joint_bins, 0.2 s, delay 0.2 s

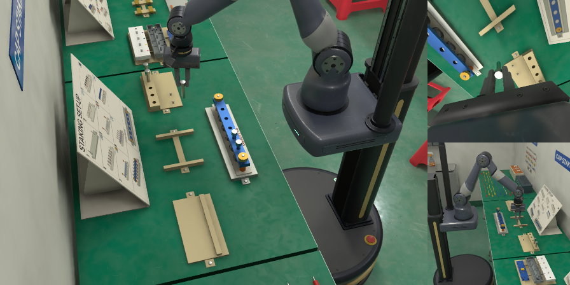R joints 20 37 90 -1 52 -93, 482 -152 943, 1 -1 -100, 96 -28 2, 18. Torso joints 526. Base. Camera 698 1082 1925, -18 -68 -71, -97 25 0

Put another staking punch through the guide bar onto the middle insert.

110 115 150 127 120 131 0 128 128 128 128
